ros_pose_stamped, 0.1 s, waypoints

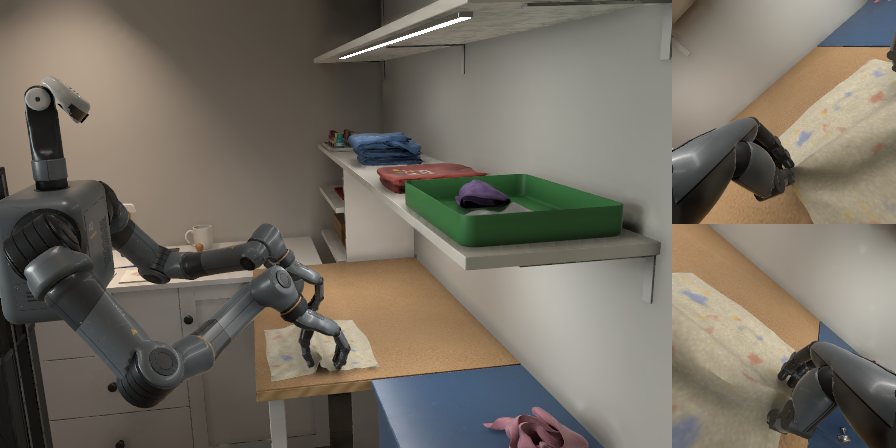R 592 -49 853, 0 0 -100, 100 -3 0, 42, tips 17 18 123, 26 76 125, 6 76 124, -15 76 121. L 596 205 884, 1 1 -100, -100 3 -1, 0, tips 17 -38 122, 24 -53 124, 6 -48 125, -13 -48 120. Base. Camera 420 -1340 1463, 16 96 -22, 98 -17 -4
right_pose: {position: {x: 0.5922, y: -0.0487, z: 0.8526}, orientation: {x: 0.718, y: 0.696, z: 0.001, w: 0.001}}
right_gripper: {position: 0.0415}
right_thumb: {thumb_x: 0.0167, thumb_y: 0.0178, thumb_z: 0.1232}
right_index: {index_x: 0.0262, index_y: 0.0759, index_z: 0.1249}
right_middle: {middle_x: 0.0056, middle_y: 0.0758, middle_z: 0.1243}
right_ring: {ring_x: -0.0152, ring_y: 0.0763, ring_z: 0.1208}
left_pose: {position: {x: 0.5964, y: 0.2051, z: 0.8844}, orientation: {x: -0.695, y: 0.719, z: 0.001, w: 0.008}}
left_gripper: {position: 0.0000}
left_thumb: {thumb_x: 0.0172, thumb_y: -0.0382, thumb_z: 0.1223}
left_index: {index_x: 0.0240, index_y: -0.0528, index_z: 0.1239}
left_middle: {middle_x: 0.0056, middle_y: -0.0484, middle_z: 0.1251}
left_ring: {ring_x: -0.0126, ring_y: -0.0478, ring_z: 0.1205}
base: {forward: 0.0000, left: 0.0000, turn_left: 0.000}

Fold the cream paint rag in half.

right_pose: {position: {x: 0.5925, y: -0.0489, z: 0.8500}, orientation: {x: 0.718, y: 0.696, z: -0.001, w: -0.002}}
right_gripper: {position: 0.0416}
right_thumb: {thumb_x: 0.0169, thumb_y: 0.0179, thumb_z: 0.1232}
right_index: {index_x: 0.0260, index_y: 0.0759, index_z: 0.1249}
right_middle: {middle_x: 0.0056, middle_y: 0.0759, middle_z: 0.1242}
right_ring: {ring_x: -0.0156, ring_y: 0.0765, ring_z: 0.1206}
left_pose: {position: {x: 0.5964, y: 0.2052, z: 0.8844}, orientation: {x: -0.695, y: 0.719, z: 0.003, w: 0.006}}
left_thumb: {thumb_x: 0.0202, thumb_y: -0.0647, thumb_z: 0.1101}
left_index: {index_x: 0.0231, index_y: -0.0382, index_z: 0.1174}
left_middle: {middle_x: 0.0056, middle_y: -0.0377, middle_z: 0.1192}
left_ring: {ring_x: -0.0128, ring_y: -0.0479, ring_z: 0.1205}
base: {forward: -0.0002, left: 0.0000, turn_left: 0.000}
